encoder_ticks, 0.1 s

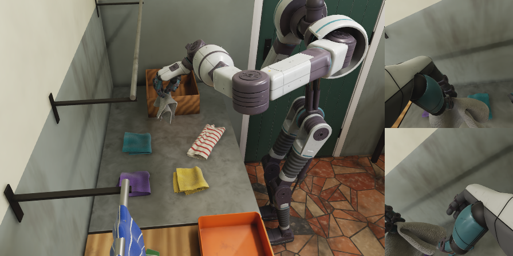R joints 15 13 1 115 51 -55 40, 665 -111 1072, 26 88 -39, 97 -24 10, 62, tips 21 17 153, 30 99 155, 6 99 154. L joints 98 38 -98 119 38 -85 113, 677 42 1137, 25 -16 -96, -91 -38 -17, 0, tips 17 -45 153, 34 -60 154, 5 -65 155. Torso joints 567. Base. Camera 666 1351 1913, -7 -79 -60, -100 10 -1
2219,2192,2056,3357,2627,1425,2506,62,21,17,153,30,99,155,6,99,154,3162,2481,935,3399,2478,1084,3330,0,17,-45,153,34,-60,154,5,-65,155,567,0,0,2048

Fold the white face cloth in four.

2218,2193,2049,3355,2633,1441,2511,62,21,16,153,30,99,155,6,99,154,3166,2482,937,3400,2481,1080,3329,0,24,-71,144,29,-46,148,6,-55,150,566,0,0,2048
